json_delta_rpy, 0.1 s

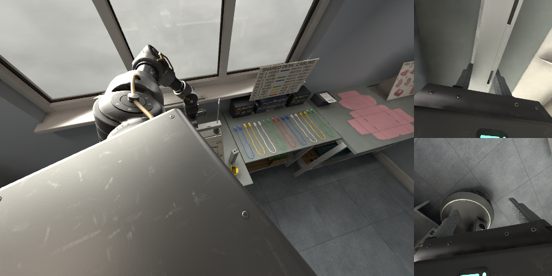R 60 -401 654, 0 0 -100, -71 -71 1, 110. L 347 581 846, 0 0 -100, -34 -94 0, 44. Base. Head 55 57. Camera 91 59 1608, 32 45 -84, 82 -58 0

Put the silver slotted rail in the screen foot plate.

{"left": {"position": {"x": 0.2, "y": 0.2, "z": -0.9}, "grip": 0.49}}
